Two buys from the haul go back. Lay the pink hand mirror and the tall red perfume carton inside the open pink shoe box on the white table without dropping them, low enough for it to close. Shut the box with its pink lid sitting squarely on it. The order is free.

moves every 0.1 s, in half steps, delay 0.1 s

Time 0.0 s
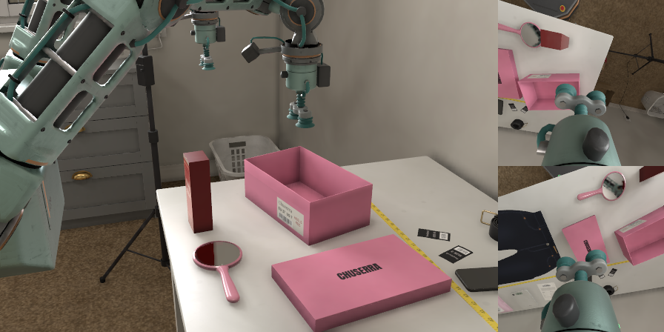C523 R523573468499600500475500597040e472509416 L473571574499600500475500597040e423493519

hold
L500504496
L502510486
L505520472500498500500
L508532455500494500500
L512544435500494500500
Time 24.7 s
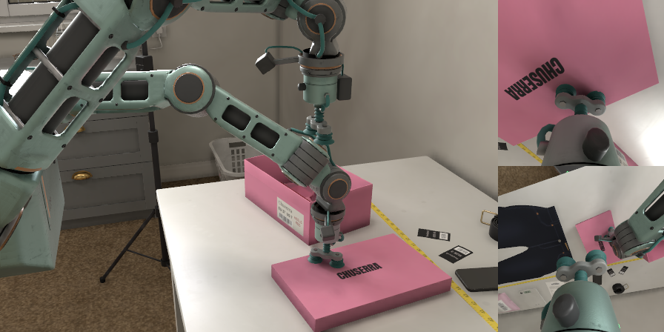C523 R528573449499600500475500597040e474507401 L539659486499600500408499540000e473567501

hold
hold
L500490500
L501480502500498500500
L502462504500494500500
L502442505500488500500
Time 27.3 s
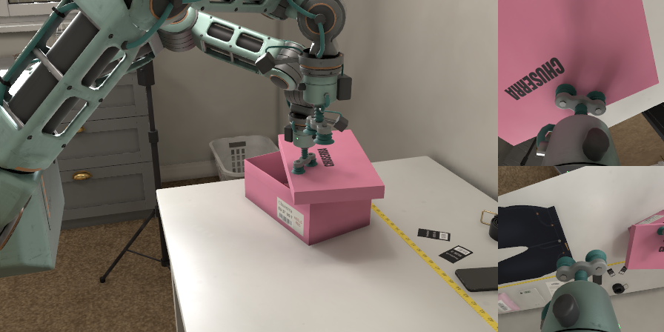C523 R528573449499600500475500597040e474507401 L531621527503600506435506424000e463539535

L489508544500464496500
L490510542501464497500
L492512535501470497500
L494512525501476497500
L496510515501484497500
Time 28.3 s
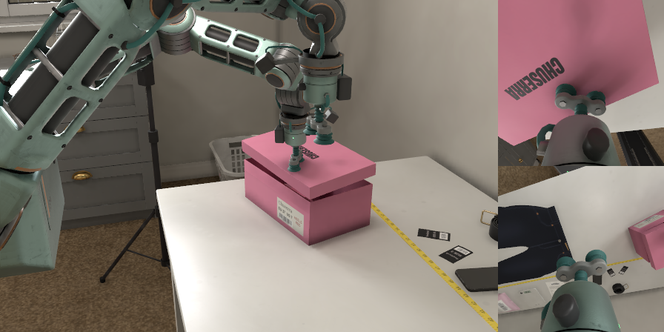C523 R528573449499600500475500597040e474507401 L528625541504600508473509404000e460543546

hold
L498502501
L497506499
L497508499
L498510501501498502500
L498510501
L500510500500500500500
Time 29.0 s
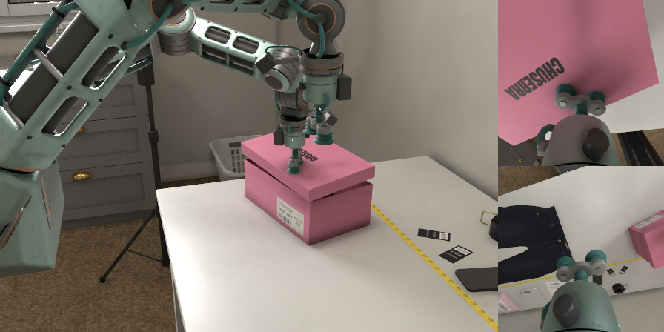C523 R528573449499600500475500597040e474507401 L527627541504600508473509404000e460544546

L500510500
L500510500
L499510503
L501508506
L501504508
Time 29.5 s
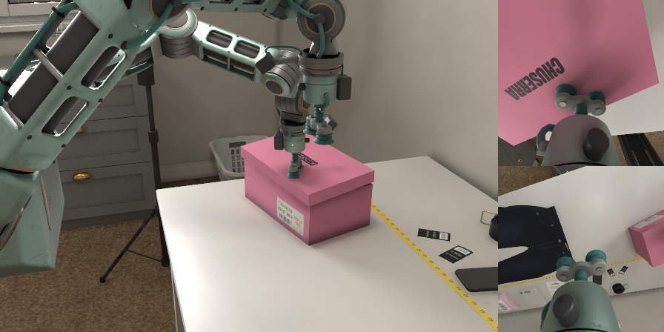C523 R528573449499600500475500597040e474507401 L527630541504600508473508404000e460545547

L502500510
L502500510
L501504508498500501500
L501508508496500502500
L501510506495500502500
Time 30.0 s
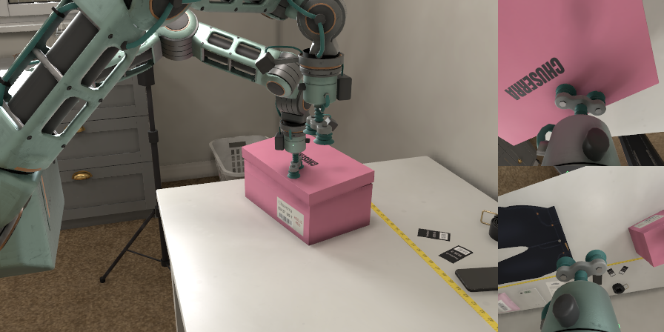C523 R528573449499600500475500597040e474507401 L528631543503600507473507404000e461547547

L501510506495500504500
L501512506495500504500
L502512504495500504500
L501510502495500504500
L501512502
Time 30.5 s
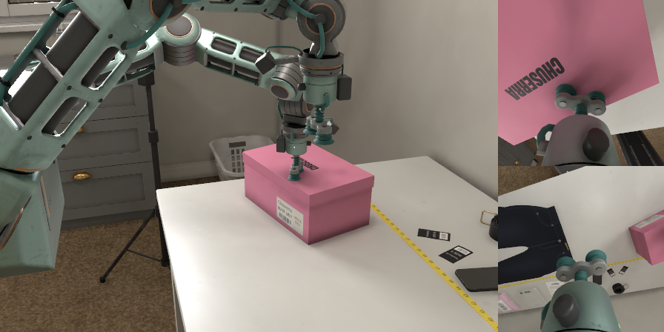C523 R528573449499600500475500597040e474507401 L528634544500600501472500404000e462550547

L500512500
L500512500
L500512500
L500510500
L499508498
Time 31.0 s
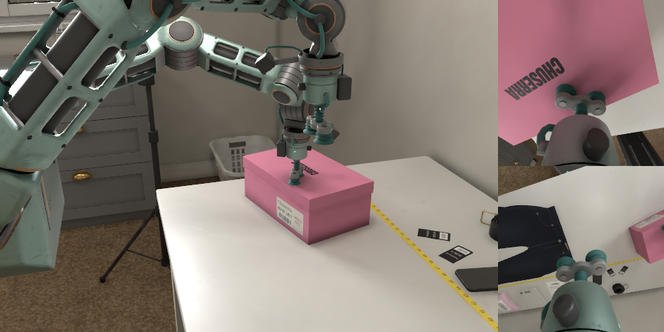C523 R528573449499600500475500597040e474507401 L528637544499600500473499404000e463552546

L499506498
L498506501
hold
L500504500
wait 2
L500504500498500501530
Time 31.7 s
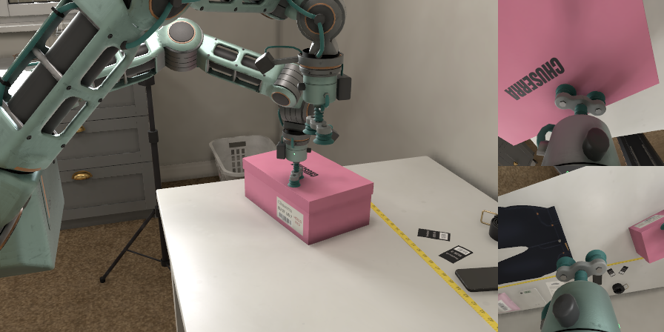C523 R528573449499600500475500597040e474507401 L528638544499600500473500404000e463553547

hold
hold
hold
L500502500
hold
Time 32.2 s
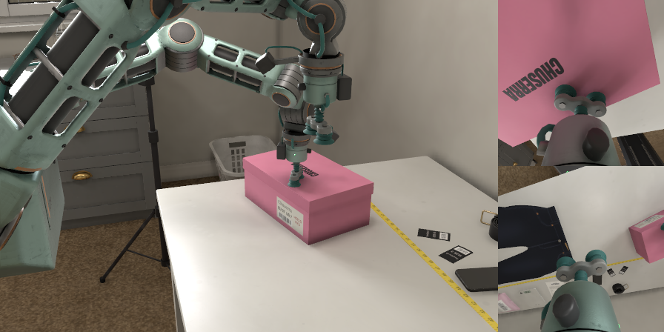C523 R528573449499600500475500597040e474507401 L528638544499600499473499404040e463553547

L500496500
L500486500
L496472500502500499500
L490458498
L480448494
L467440491
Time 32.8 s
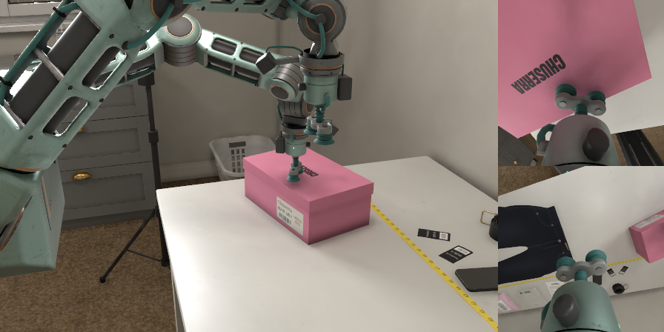C523 R528574449499600500475500597040e474507401 L527633544499600500473500404040e461549548

L452438487
L437440482498500501500
L433446484
L442456484
L457468487
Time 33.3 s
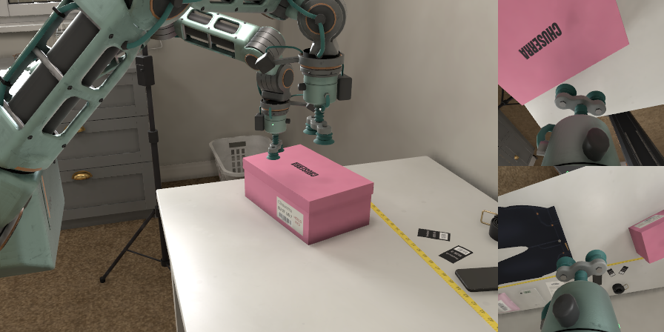C523 R528573449499600500475500597040e474507401 L513617540500600500472500404040e449535557

L473480493
L485490496
hold
hold
hold
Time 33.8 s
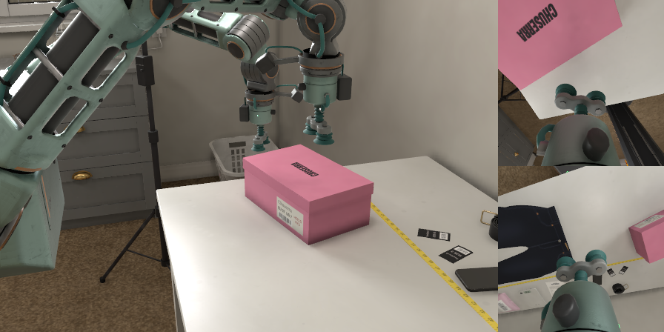C523 R528573449499600500475500597040e474507401 L506611539500600500473500404040e444531561

hold
hold
hold
hold
hold
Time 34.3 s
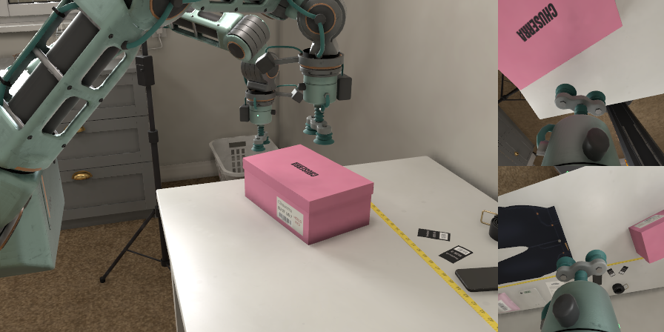C523 R528573449499600500475500597040e474507401 L506612539499600500473499404040e444531561

hold
hold
hold
hold
hold
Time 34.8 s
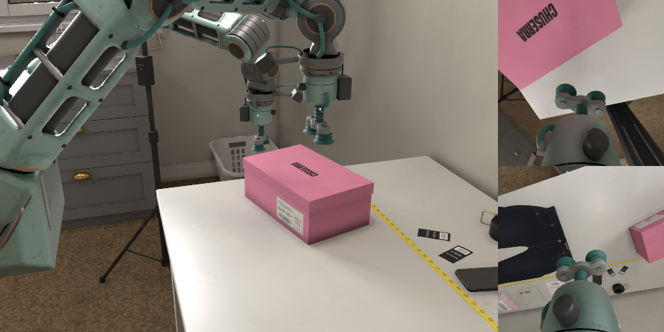C523 R528573449499600500475500597040e474507401 L506612539499600500473499404040e444531561

done
